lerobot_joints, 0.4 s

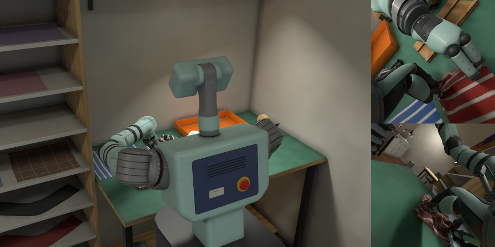R joints 44 39 -42 93 118 -60 -46, 466 -33 29, 0 43 -90, 0 90 43, 0, tips 13 46 103, 18 56 105, 4 56 104. L joints 80 15 -63 58 101 -88 -5, 547 -34 28, -3 37 -93, -8 93 37, 0, tips 13 -24 104, 18 -35 103, 4 -35 103. Torso joints 196. Base. Camera -885 624 1013, 78 -44 -44, -48 -87 2
{"right_j1.pos": 43.8, "right_j2.pos": 39.2, "right_j3.pos": -42.0, "right_j4.pos": 93.2, "right_j5.pos": 118.3, "right_j6.pos": -60.2, "right_j7.pos": -45.9, "right_grip.pos": 0, "right_thumb_x.pos": 12.7, "right_thumb_y.pos": 46.3, "right_thumb_z.pos": 102.5, "right_index_x.pos": 17.9, "right_index_y.pos": 56.4, "right_index_z.pos": 105.1, "right_middle_x.pos": 3.8, "right_middle_y.pos": 56.5, "right_middle_z.pos": 104.4, "left_j1.pos": 80.0, "left_j2.pos": 15.3, "left_j3.pos": -62.9, "left_j4.pos": 58.0, "left_j5.pos": 101.0, "left_j6.pos": -87.7, "left_j7.pos": -5.2, "left_grip.pos": 0, "left_thumb_x.pos": 12.6, "left_thumb_y.pos": -24.4, "left_thumb_z.pos": 104.3, "left_index_x.pos": 17.8, "left_index_y.pos": -35.2, "left_index_z.pos": 103.0, "left_middle_x.pos": 4.1, "left_middle_y.pos": -34.7, "left_middle_z.pos": 103.4, "t1.pos": 195.9, "forward.pos": 0.0, "left.pos": 0.0, "turn_left.pos": 0.0}

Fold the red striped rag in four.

{"right_j1.pos": 43.4, "right_j2.pos": 39.2, "right_j3.pos": -41.7, "right_j4.pos": 92.8, "right_j5.pos": 118.9, "right_j6.pos": -60.5, "right_j7.pos": -46.6, "right_grip.pos": 0, "right_thumb_x.pos": 14.7, "right_thumb_y.pos": 57.5, "right_thumb_z.pos": 96.8, "right_index_x.pos": 16.9, "right_index_y.pos": 46.4, "right_index_z.pos": 102.0, "right_middle_x.pos": 3.9, "right_middle_y.pos": 53.4, "right_middle_z.pos": 103.3, "left_j1.pos": 80.2, "left_j2.pos": 14.7, "left_j3.pos": -63.1, "left_j4.pos": 57.2, "left_j5.pos": 101.1, "left_j6.pos": -87.9, "left_j7.pos": -5.1, "left_grip.pos": 0, "left_thumb_x.pos": 14.5, "left_thumb_y.pos": -39.6, "left_thumb_z.pos": 99.7, "left_index_x.pos": 15.8, "left_index_y.pos": -27.8, "left_index_z.pos": 99.6, "left_middle_x.pos": 4.3, "left_middle_y.pos": -32.5, "left_middle_z.pos": 102.3, "t1.pos": 195.9, "forward.pos": 0.0, "left.pos": -0.1, "turn_left.pos": 0.0}
